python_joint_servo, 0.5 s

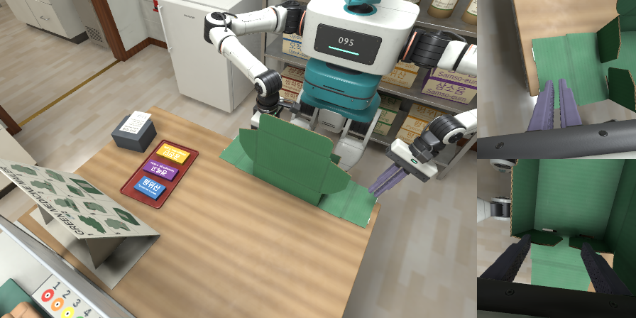R joints 100 30 -101 97 -78 85 -23, 446 -113 886, -7 0 -100, 100 -2 -7, 86. L joints 112 79 -123 126 -97 50 48, 437 264 858, 37 -31 -88, -6 -95 31, 9. Torso joints 304. Base. Camera 1057 178 1620, -52 -36 -77, -53 85 -4
right.servo_j([1.749, 0.517, -1.756, 1.689, -1.359, 1.488, -0.404])
right.gripper.move(0.086)
left.servo_j([1.955, 1.376, -2.148, 2.198, -1.698, 0.867, 0.843])
left.gripper.move(0.009)
torso.move(0.304)
base.move(0.000, 0.000, 0.000)

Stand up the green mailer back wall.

right.servo_j([1.741, 0.522, -1.771, 1.708, -1.423, 1.445, -0.386])
right.gripper.move(0.065)
left.servo_j([1.899, 1.406, -2.136, 1.931, -1.246, 1.021, 0.373])
left.gripper.move(0.000)
